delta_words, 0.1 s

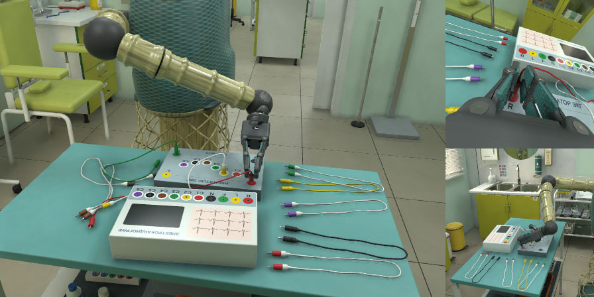R 90 566 922, -12 48 -87, -99 1 14, 13. Camera 664, 1 48 88, 100 -2 0

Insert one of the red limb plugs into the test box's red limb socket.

R right 2 down 3 away 10 tipaway 2 close 13
